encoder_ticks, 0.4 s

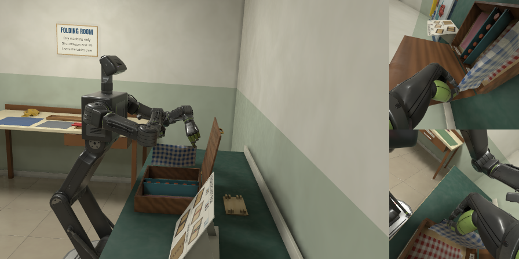R joints 79 21 -80 121 83 -63 1, 292 77 231, 1 1 -100, -13 99 1, 0, tips 15 29 124, 18 43 123, 6 45 63, -10 43 56, -22 42 51. L joints 58 38 -50 105 70 -71 -36, 521 101 230, 39 6 -92, -13 99 1, 0, tips 16 -41 123, 16 -56 124, 6 -45 62, -10 -43 56, -22 -42 51. Torso joints 476. Base. Camera 716 -1806 777, -10 97 -23, 99 12 6
2943,2287,1134,3421,2988,1336,2055,0,15,29,124,18,43,123,6,45,63,-10,43,56,-22,42,51,2707,2481,1484,3244,2841,1237,1633,0,16,-41,123,16,-56,124,6,-45,62,-10,-43,56,-22,-42,51,476,0,0,2048

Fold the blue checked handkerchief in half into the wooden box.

2943,2286,1134,3421,2988,1336,2055,0,16,42,120,19,35,119,6,45,63,-11,42,56,-22,42,51,2707,2481,1485,3244,2841,1237,1633,0,17,-48,120,17,-49,121,6,-44,63,-11,-42,56,-22,-42,51,476,0,0,2048
